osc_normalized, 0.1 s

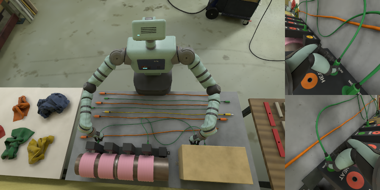R 572 -387 905, 42 -30 -86, -6 93 -36, 3, tips 13 28 104, 13 50 105, 6 38 55. L 571 308 907, 43 25 -87, -3 96 26, 3, tips 13 -28 105, 14 -50 106, 6 -37 56. Base. Camera 763 62 2059, -44 -11 -89, -6 99 -9

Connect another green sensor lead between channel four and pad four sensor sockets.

[0.005, 0.009, 0.012, 0.000, 0.000, 0.000, 1.00, -0.002, 0.007, -0.004, 0.000, -0.007, -0.004, 0.000, 0.000, -0.008, 0.005, -0.008, 0.012, 0.000, 0.000, 0.000, 1.00, -0.002, -0.006, -0.003, 0.000, 0.006, -0.003, 0.000, -0.006, -0.010, 0.000, 0.000, 0.000]
